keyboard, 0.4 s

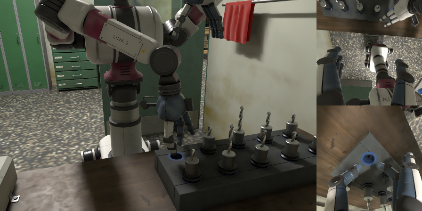R 50 329 589, 13 99 -5, 37 0 93, 34, tips 0 -27 145, 23 87 141, 0 25 147, -23 87 141. L 124 47 797, 0 100 0, -95 0 -30, 126, tips 0 76 145, 23 -74 147, 0 -74 147, -23 -74 147. Camera 427, 0 34 94, 100 0 0

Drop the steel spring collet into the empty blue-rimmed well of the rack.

R> a12 r72 w13 z31 thumb 0 -6 0 index 0 8 -6 middle 0 7 0 ring 0 8 -6
